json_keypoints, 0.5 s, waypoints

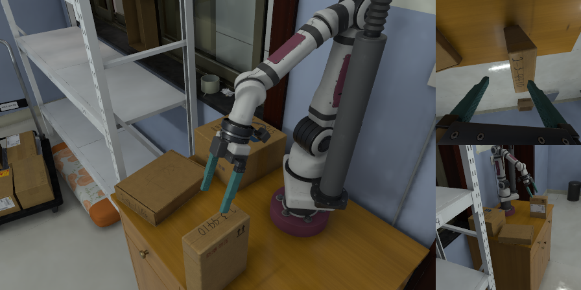R 230 188 241, 26 32 -91, -56 82 13, 80. Camera 169 717 768, 8 -80 -59, -99 -10 0
{"arm": {"points": [198.8, 149.0, 350.2, 257.9, 147.0, 234.5, 201.9, 228.7, 247.6]}}

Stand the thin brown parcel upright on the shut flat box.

{"arm": {"points": [185.5, 198.2, 348.1, 253.1, 199.9, 237.1, 177.4, 265.3, 237.0]}}
